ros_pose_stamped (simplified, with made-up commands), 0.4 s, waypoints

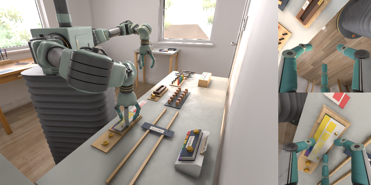R 346 -191 35, -3 0 -100, 90 -43 -2, 56, tips 0 -37 146, 30 20 144, -29 20 145. L 405 282 169, 0 0 -100, -62 -78 0, 75, tips 0 46 146, 39 -23 146, -39 -23 146. Base. Camera 471 -782 460, -10 90 -43, 100 10 -3
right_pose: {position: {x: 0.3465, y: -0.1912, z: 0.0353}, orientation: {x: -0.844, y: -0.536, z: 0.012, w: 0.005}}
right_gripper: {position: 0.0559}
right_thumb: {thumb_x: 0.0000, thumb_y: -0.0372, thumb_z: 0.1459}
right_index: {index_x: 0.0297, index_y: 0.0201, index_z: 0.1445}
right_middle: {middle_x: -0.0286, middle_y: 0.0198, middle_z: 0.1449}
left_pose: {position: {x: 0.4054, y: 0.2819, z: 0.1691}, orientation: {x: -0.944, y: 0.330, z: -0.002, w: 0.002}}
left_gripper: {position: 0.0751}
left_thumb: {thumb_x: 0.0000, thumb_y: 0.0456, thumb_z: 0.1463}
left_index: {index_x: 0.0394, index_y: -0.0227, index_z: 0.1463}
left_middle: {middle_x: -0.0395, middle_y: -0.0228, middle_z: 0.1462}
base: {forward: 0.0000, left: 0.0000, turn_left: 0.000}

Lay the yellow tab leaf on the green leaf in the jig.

right_pose: {position: {x: 0.3461, y: -0.1919, z: 0.0334}, orientation: {x: -0.845, y: -0.535, z: 0.012, w: 0.005}}
right_gripper: {position: 0.0414}
right_thumb: {thumb_x: 0.0000, thumb_y: -0.0299, thumb_z: 0.1444}
right_index: {index_x: 0.0287, index_y: 0.0166, index_z: 0.1442}
right_middle: {middle_x: -0.0260, middle_y: 0.0148, middle_z: 0.1442}
left_pose: {position: {x: 0.4053, y: 0.2816, z: 0.1696}, orientation: {x: -0.944, y: 0.330, z: -0.002, w: 0.002}}
left_gripper: {position: 0.0746}
left_thumb: {thumb_x: 0.0000, thumb_y: 0.0460, thumb_z: 0.1463}
left_index: {index_x: 0.0400, index_y: -0.0229, index_z: 0.1463}
left_middle: {middle_x: -0.0401, middle_y: -0.0229, middle_z: 0.1463}
base: {forward: 0.0001, left: 0.0000, turn_left: 0.000}
